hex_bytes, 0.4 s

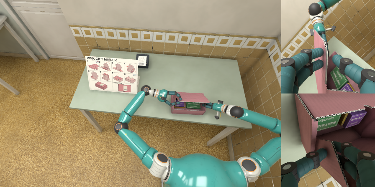R 439 1057 530, -48 65 59, -86 -47 -19, 5, tips 0 -10 144, 12 11 147, -12 12 147. L 228 969 511, 95 18 -26, -31 72 -62, 14, tips 0 16 145, 12 -16 147, -12 -15 147. Base. Camera 1174, -3 86 51, 100 3 0

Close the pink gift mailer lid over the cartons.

82B8207A3800800800D3680077B81C8008357FB800835802800800800800800800F6E8007B67FF8008088028007D37F4800800800
